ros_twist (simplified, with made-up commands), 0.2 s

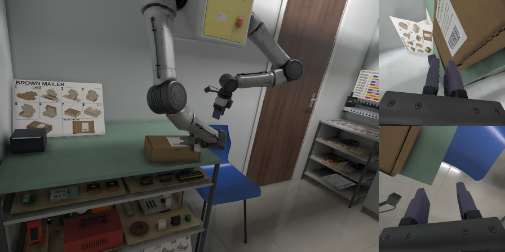R 14 -180 1046, 23 -11 -97, 32 -93 19, 47. L 24 35 936, 92 19 -34, -37 18 -91, 12. Base. Camera -653 741 1332, 65 -70 -31, -70 -71 13

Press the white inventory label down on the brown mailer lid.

right_twist: {linear: {x: 0.000, y: 0.000, z: 0.000}, angular: {x: 0.00, y: 0.00, z: 0.00}}
right_gripper: {position: 0.047}
left_twist: {linear: {x: 0.000, y: 0.000, z: 0.000}, angular: {x: 0.00, y: 0.00, z: 0.00}}
left_gripper: {position: 0.012}
cmd_vel: {linear: {x: 0.000, y: 0.000}, angular: {z: 0.00}}
